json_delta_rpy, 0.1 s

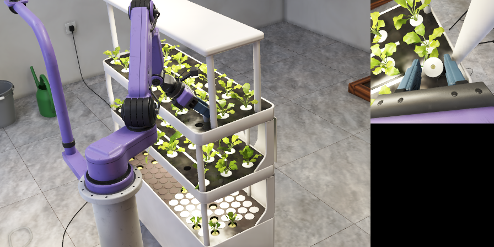R 457 271 44, 68 -19 -71, -26 -97 0, 47. Camera -352 -1125 898, 40 77 -49, 86 -50 -8

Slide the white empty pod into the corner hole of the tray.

{"arm": {"grip": 0.40}}
